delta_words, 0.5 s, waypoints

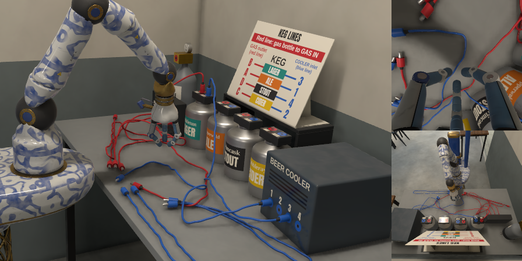R -67 601 1579, 3 98 21, 84 -14 53, 21, tips 0 -19 146, 16 9 145, -16 9 145. Base. Camera 1478, 2 33 94, 100 -6 0

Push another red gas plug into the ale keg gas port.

R left 54 up 4 away 16 tipnear 13 ccw 52 tipright 5 open 1t500500502i500500501m499500501 B500500500
